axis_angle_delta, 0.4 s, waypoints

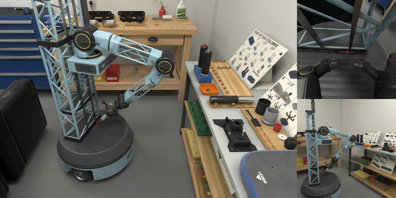R 39 68 377, -72 0 -70, 0 100 -1, 30, tips 0 -28 158, 30 123 159, 0 26 160, -30 125 157. Base. Camera 778 -1131 1450, -23 80 -55, 96 28 1

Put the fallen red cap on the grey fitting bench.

position: -5.2 0.6 -5.6; rotation: 0.41 -0.85 -0.34 7.3; gripper: 3.1; thumb: 0.0 0.0 0.0; index: 0.0 0.3 -0.2; middle: 0.0 0.0 0.0; ring: 0.0 0.0 0.1
base: 0.0 0.0 0.0
